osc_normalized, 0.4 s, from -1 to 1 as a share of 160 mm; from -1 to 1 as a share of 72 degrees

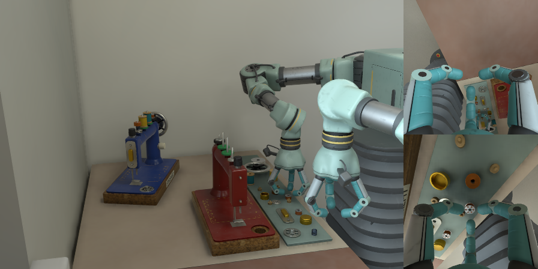R 323 -116 26, 0 1 -100, -99 -10 0, 29, tips 0 -23 133, 19 11 133, -19 11 133. L 359 302 168, 0 0 -100, 95 30 0, 33, tips 0 24 133, 21 -12 132, -21 -12 132. Base. Camera 711 1112 600, -10 -95 -29, -99 11 -3

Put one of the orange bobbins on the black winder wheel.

[0.003, 0.002, -0.079, -0.006, -0.003, 0.000, 0.59, 0.000, 0.000, 0.000, 0.000, 0.000, 0.000, 0.000, 0.000, 0.000, 0.000, 0.000, 0.000, 0.000, 0.000, 0.000, 0.53, 0.000, 0.000, 0.000, 0.000, 0.000, 0.000, 0.000, 0.000, 0.000, 0.000, 0.000, 0.000]
